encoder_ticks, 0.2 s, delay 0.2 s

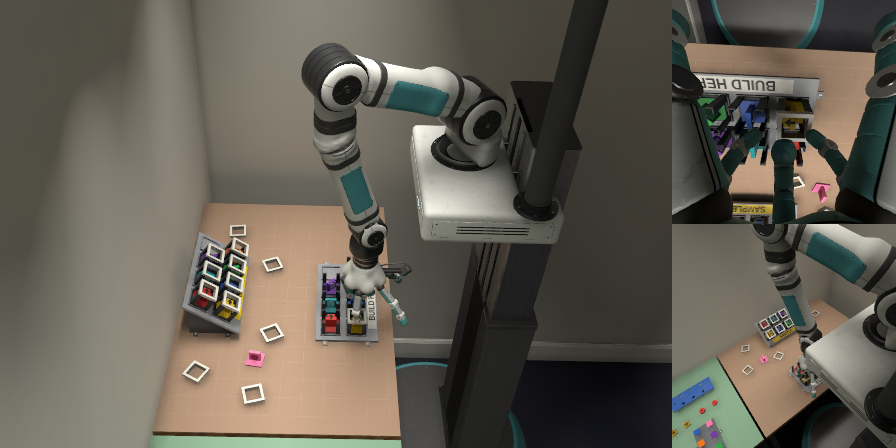R joints -26 59 140 0 -19 -13, 267 103 930, 0 0 -100, 78 63 0, 101, tips 0 -119 127, 111 -36 129, 21 29 147, 12 -17 93, -35 -12 147. Torso joints 961. Base. Camera 361 1300 2219, -1 -76 -65, -100 0 3
1751,2717,3639,2051,1835,1901,101,0,-119,127,111,-36,129,21,29,147,12,-17,93,-35,-12,147,961,0,0,2048

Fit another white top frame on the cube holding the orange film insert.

2000,2732,3685,2047,1776,1676,101,0,-119,127,111,-36,129,21,29,147,12,-17,93,-34,-11,147,961,0,0,2048
